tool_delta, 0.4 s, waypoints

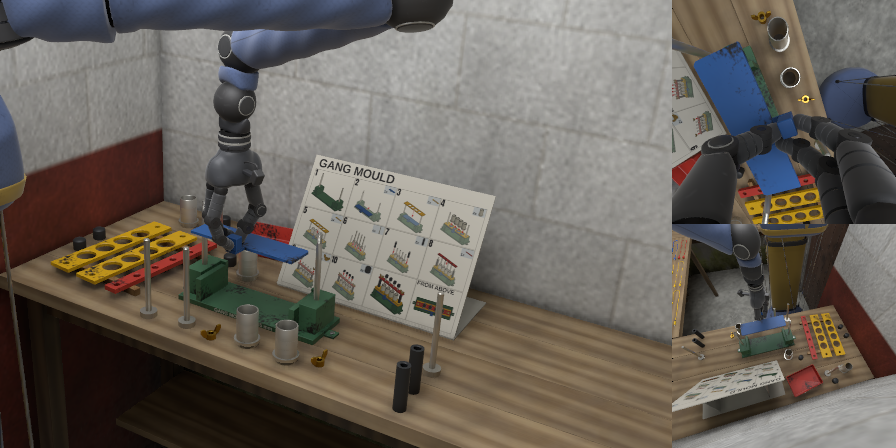R -157 662 1488, 0 100 0, -80 0 -60, 0, tips 0 -13 175, 15 20 178, -15 -1 174. Base. Camera 860, 2 39 92, 100 -6 0

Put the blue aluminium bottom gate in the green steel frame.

R500500572501500500500t500522489i500474489m500496499 B500500500
